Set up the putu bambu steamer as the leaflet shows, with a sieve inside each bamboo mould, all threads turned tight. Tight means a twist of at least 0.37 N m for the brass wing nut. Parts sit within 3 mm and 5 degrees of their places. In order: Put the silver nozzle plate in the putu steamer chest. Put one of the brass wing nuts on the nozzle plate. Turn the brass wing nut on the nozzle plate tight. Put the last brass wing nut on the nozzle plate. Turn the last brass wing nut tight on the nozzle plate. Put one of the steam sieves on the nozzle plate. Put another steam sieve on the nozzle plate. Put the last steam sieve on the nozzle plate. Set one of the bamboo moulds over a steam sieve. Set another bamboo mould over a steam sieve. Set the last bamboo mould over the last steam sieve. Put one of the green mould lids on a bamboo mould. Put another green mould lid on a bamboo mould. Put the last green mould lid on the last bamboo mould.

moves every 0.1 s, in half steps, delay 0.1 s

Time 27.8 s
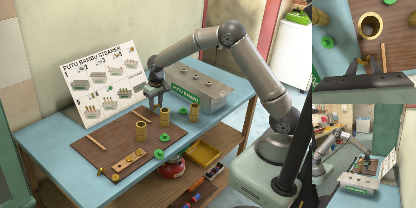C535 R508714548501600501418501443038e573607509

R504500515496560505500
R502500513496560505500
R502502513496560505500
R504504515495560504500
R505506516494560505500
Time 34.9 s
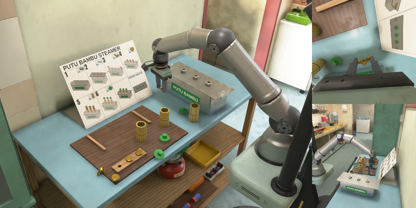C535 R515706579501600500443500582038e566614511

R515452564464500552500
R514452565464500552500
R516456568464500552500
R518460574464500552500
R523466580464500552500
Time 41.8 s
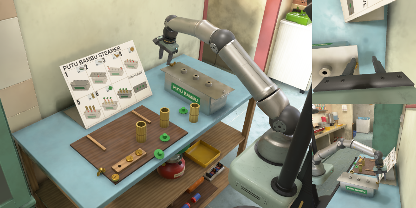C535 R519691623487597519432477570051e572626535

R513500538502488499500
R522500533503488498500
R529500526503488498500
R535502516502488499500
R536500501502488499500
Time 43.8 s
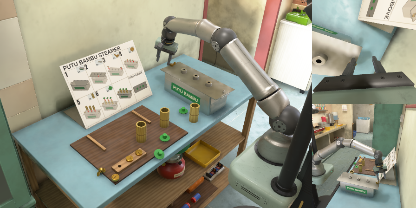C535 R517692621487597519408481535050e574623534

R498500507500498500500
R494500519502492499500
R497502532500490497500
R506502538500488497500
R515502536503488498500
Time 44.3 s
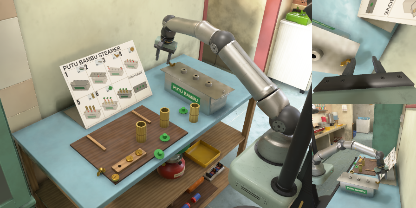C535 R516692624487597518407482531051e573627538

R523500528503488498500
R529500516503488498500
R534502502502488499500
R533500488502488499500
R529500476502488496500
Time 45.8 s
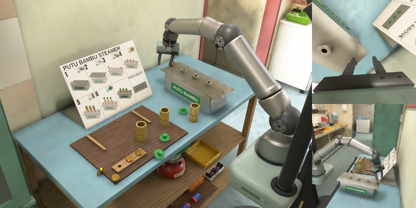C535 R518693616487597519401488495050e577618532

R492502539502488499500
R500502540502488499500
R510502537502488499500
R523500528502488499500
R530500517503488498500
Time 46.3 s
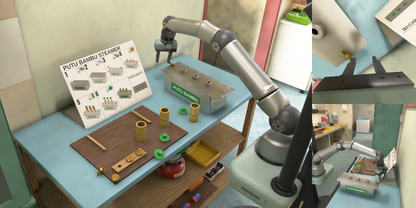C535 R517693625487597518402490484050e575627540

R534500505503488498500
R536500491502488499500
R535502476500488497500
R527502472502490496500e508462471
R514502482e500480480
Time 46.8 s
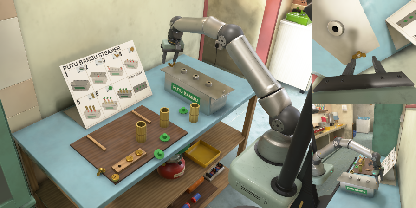C535 R526693624486597519404492473050e580620538

hold
hold
hold
R503498480500496500500
R501498462502490499500
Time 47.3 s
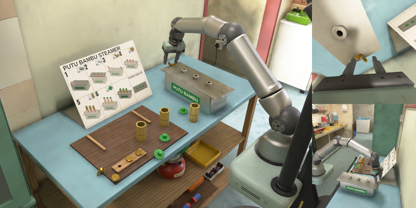C535 R527694622487597519405493471050e580618535

R494496455502488499500
R482500463500488497500
R476502475500488497500
R469502486500488497500
R463502498500488497500
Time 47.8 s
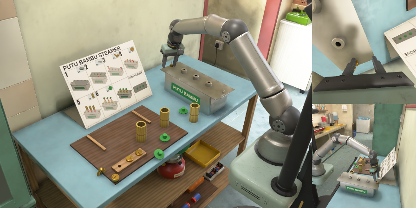C535 R525693613487597519408495462051e581613530

R464500512502488499500
R472502526502488499500
R481500534502488499500
R490502537503488498500
R505502536503488498500
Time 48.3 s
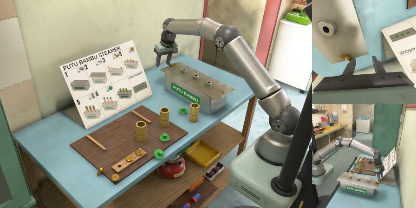C535 R516694618487597518413498451050e577620534

R518502531502488499500
R527502522502488499500
R534502509503488498500
R540502497503488498500
R537500482
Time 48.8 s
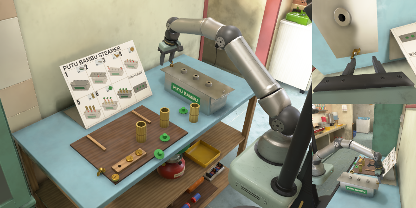C535 R522694623487597519419500441050e579622538

R531500474498496497500
R522502486485490486500
R515504504474484479500
R508510511476486481500
R508508507482490486500
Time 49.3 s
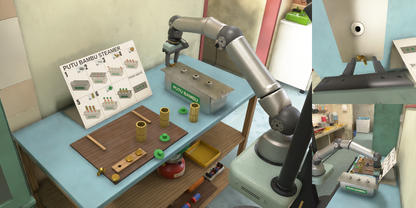C535 R528695621495600506426501433050e581623541

R504506502490494493500
hold
hold
R498500501
hold
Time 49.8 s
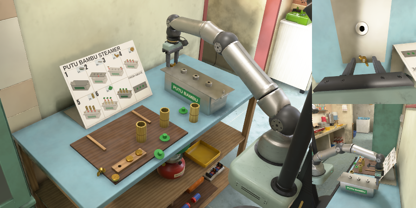C535 R529696622500600500428500430050e579632546

hold
hold
R500500500500548500476
R500500500500594500500
R500500500500610500500
R500500500500608500500
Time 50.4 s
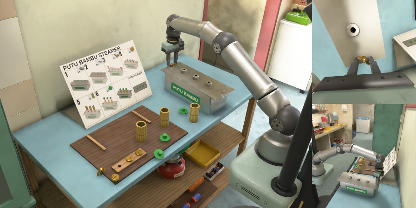C535 R529696622500600500409500459027e578632546

R500500500500598500497
R498500501500584500500
R498500501500564500500
R498500501500546500500
R498500501500526500500
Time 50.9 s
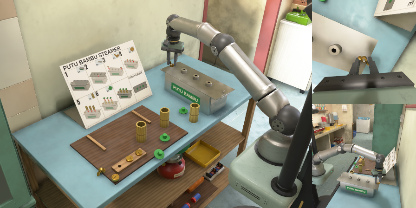C535 R529696622500600500408500540025e575633544

hold
hold
R500500500500500500500
hold
hold
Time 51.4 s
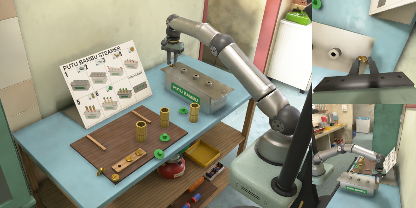C535 R529696622500600500412500548026e575633544

hold
R500500500500502500517
hold
hold
hold
R500498500
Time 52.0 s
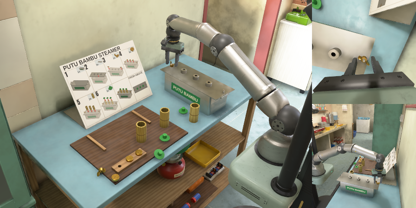C535 R529696622500600500413500549043e575633544

R496480495500502500500
R494456485500500500500
R480450453500488500500
R464458419500476500500
R454470395500466500500
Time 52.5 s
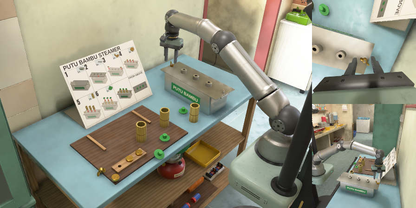C535 R527688617500600500411500546043e575628540

R453480388500462500500
R452494386500458500500
R451504384500456500500
R451514384499454498500
R452520386499454498500
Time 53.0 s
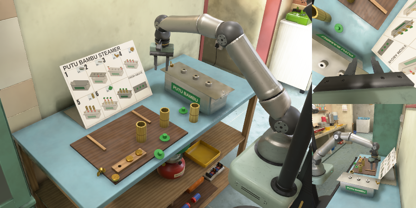C535 R513685583500600501400500506043e574611520

R450524387498452501500
R452524386498450501500
R452524386500448500500
R450524387500446500500
R452526386500448500500
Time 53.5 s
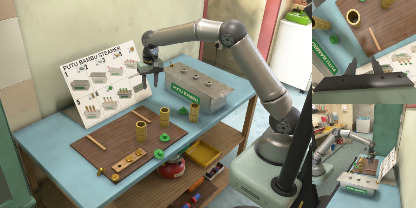C535 R499691552500600500409500459043e573606507

R453526388500448500500
R452524386500446500500
R450526387499446498500
R450526387499448498500
R452526389500450500500
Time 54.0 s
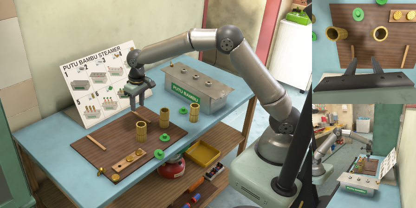C535 R486699520501600500441500420043e568607498

R453524388500450503500
R452526386498450501500
R452526386500452500500
R450526387500454500500
R450524387500458500500
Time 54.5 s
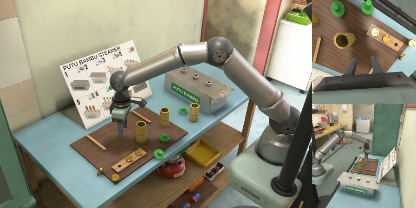C535 R473706489500600500484500401043e559614489

R452526389500460500500
R454526389498462501500
R456524395498466501500
R464518415500476500500
R474514439501486502500
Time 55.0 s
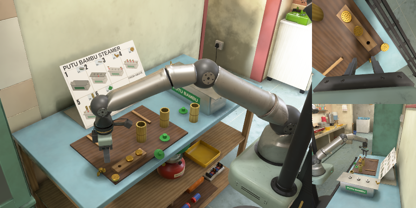C535 R462712462500600500517500402043e547629477

R487506470
R494502489
hold
hold
R500500500
hold
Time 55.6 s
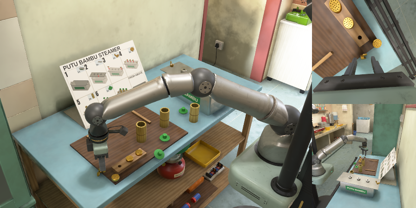C535 R458714453500600500523500403043e544635472

hold
R500514500500498500500
R500528503500496500500
R500536503
R500532500500498500500
R500526500
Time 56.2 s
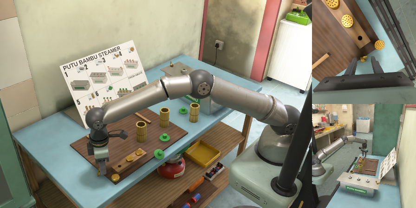C535 R458719453500600500525500403043e543636473

R500518500
R500508500
R500504500
hold
hold
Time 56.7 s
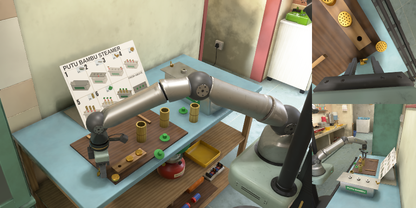C535 R458723453500600500526500403043e543638473

R500498500500500500460
R500498500500500500460
R500500500500500500477
hold
hold
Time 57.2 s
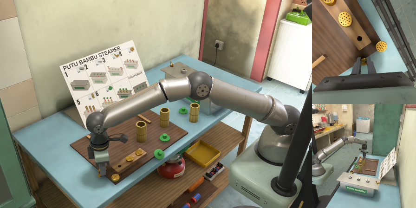C535 R458723453500600500526500403016e543638473

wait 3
R500486500
R499472506500502500500
R501460524501508502500
R505460546502514503500
R507472570505522506500
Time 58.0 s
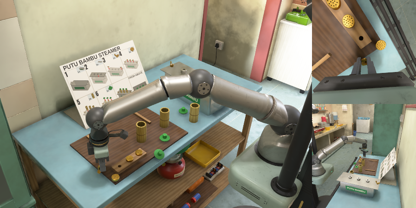C535 R458718456499600501523501403016e544635473

R506486585506528508500
R506496595506530508500
R506498595506532511500
R508502594506534511500
R508506591506532511500
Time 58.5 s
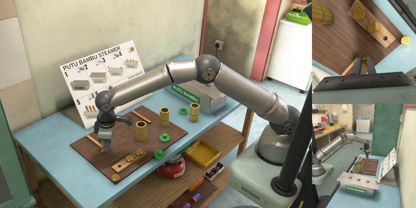C535 R460714479492599507497506400016e550625481

R507516582504526509500
R506524568503520508500
R502528543502512506500
R503528520500506503500
R500524507
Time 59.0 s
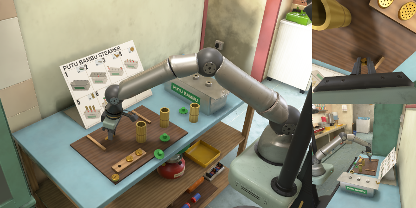C535 R461719499486598512474508404016e551623487

R500520503
R500512500
hold
hold
R500500500500500500540
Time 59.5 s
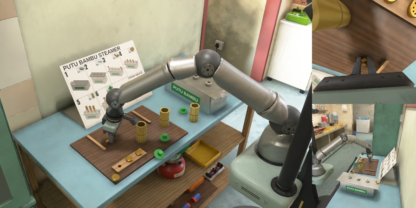C535 R461723500486598512474508404016e550625488

R500500500500500500540
R500500500500500500536
hold
R500496500
R499480498
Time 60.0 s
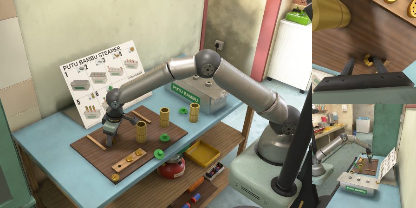C535 R461723500486598512474508404058e550625488

R498468497500504500500
R499474498501520502500
R500488500500538503500
R500494500500552503500
R500498500501560504500
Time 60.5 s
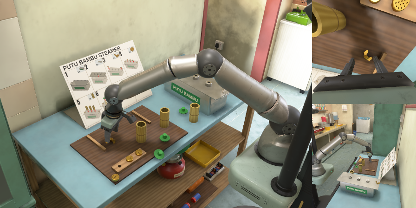C535 R461717499488598514455507411058e551623485

R500500500501560504500
R500498500502560506500
R500496503503560508500
R500496500503560508500
R500498500502556509500
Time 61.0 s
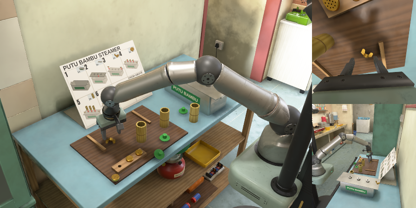C535 R461717499492597522413504451058e549626477

R499498498503548508500
R495494496502532506500
R494494492501516502500
R496496495
R498498497500502500500
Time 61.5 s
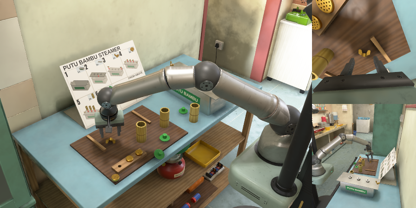C535 R460715498496597525402500481058e548629473

hold
hold
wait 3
R500500500511504502494
R500498500524508502500
R500498500538512501500
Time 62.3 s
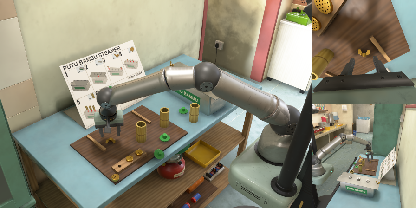C535 R460715498495596528401500483052e548629471

R500494507550516503500
R501494504554518505500
R500492500548516507500
R498494494531510504500
R499496488517504502500
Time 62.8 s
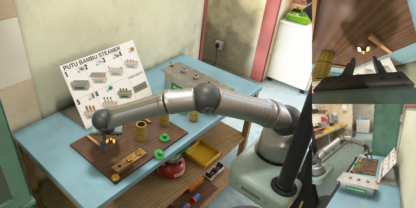C535 R460714499499576565400501498052e546639453

R501500492
R499500496
hold
hold
hold
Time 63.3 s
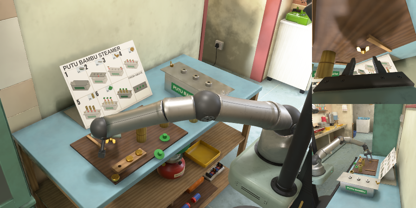C535 R460713497499571571400500499052e546642449

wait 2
R502514499
R500528497500498500500
R499536498
R500534500
R500526500
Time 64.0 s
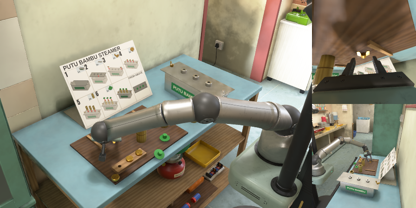C535 R460718497499571571400500498052e545645449

R500518500
hold
hold
hold
R500502500500500500460
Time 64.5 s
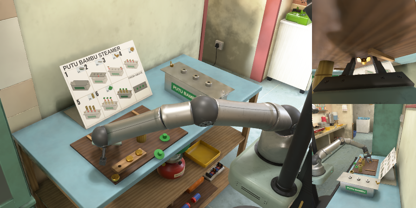C535 R460722497499571571400500498052e544647449

R500502500500500500460
R500502500500500500460
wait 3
R501486502
R505466504
R520438510491500502500
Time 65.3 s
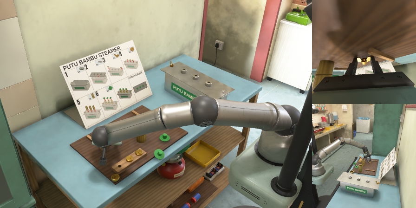C535 R460722497499571571400500499040e545646449

R538418517482502503500
R558410524476504505500
R569416528472508506500
R583430538469512508500
R594450542466514511500
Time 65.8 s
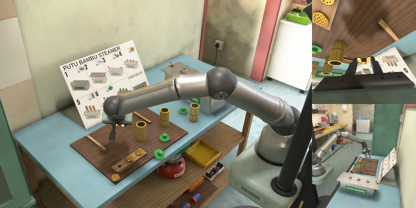C535 R472701502498581558400496502040e557621455

R602472543462516513500
R602486543462520516500
R598496544462522516500
R597500542460524517500
R594500542460526520500
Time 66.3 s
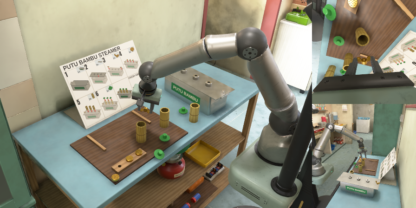C535 R499694514492596528403486521040e580597472

R593498540458526521500
R592500539458524521500
R590498540458526524500
R590496540456526525500
R591496542455524526500
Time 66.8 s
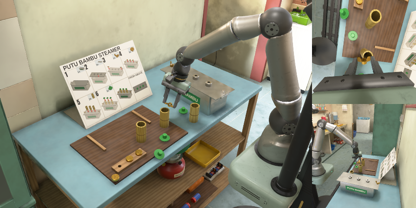C535 R525694525474596493416481550040e602587487

R590496543453520530500
R591492544452518533500
R595490546451514532500
R599490548450510533500e466526581
R602492549451506534500e458540604
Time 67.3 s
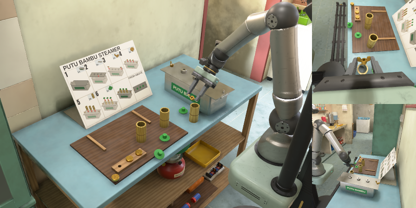C535 R548692536448577464431486571040e608587499

R603490550454502535500
R602490549458498531500
R596492545463494528500e512562616
R575494534474494519500e532546586
R551498524486494511500e537524552
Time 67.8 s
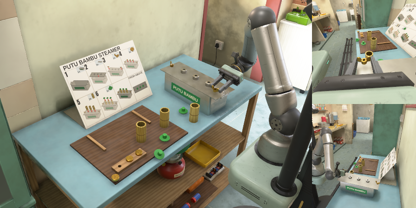C535 R578689551427534440436498577040e604601529

R524500509e528508524
R508502504498498501500e516500508
hold
R500500500
hold
